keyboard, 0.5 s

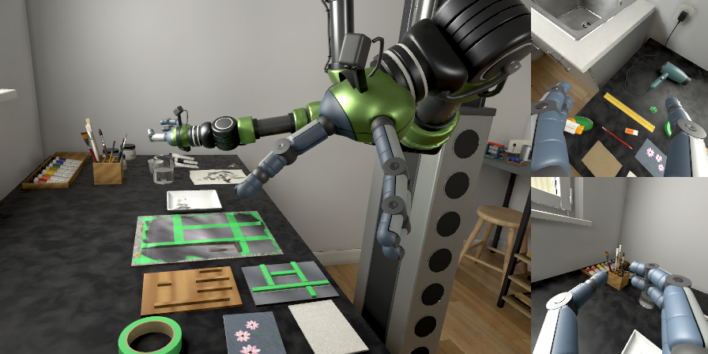R -314 215 1130, -77 -1 64, 62 -26 74, 31, tips 0 -25 146, 12 23 147, -12 24 147. L 48 118 304, -46 71 -54, -76 0 64, 126, tips 0 75 145, 12 -74 147, -12 -74 147. Base. Camera 486, 2 29 96, 100 -6 0

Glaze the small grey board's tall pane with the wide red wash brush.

R> a62 r37 w113 i4 e31 j7 x1 L> a1
